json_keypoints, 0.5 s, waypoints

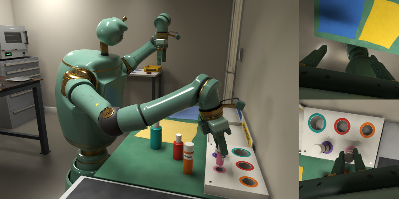R 672 -337 969, 32 11 -94, 37 -93 1, 22. L 348 221 1174, 0 0 -100, 0 -100 0, 110. Base. Camera 616 -1005 1316, -25 93 -28, 96 27 1
{"right": {"points": [633.3, -351.0, 1082.1, 664.0, -317.9, 969.0, 679.4, -356.6, 969.5]}, "left": {"points": [347.8, 220.8, 1294.2, 347.8, 155.7, 1174.3, 347.6, 285.7, 1174.1]}, "base": [0.0, 0.0, 0.000]}

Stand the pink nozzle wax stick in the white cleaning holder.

{"right": {"points": [633.6, -351.6, 1072.5, 665.6, -322.7, 959.5, 677.8, -352.0, 959.8]}, "left": {"points": [347.7, 221.2, 1294.1, 347.7, 156.1, 1174.2, 347.5, 286.1, 1174.1]}, "base": [0.0, 0.1, 0.000]}
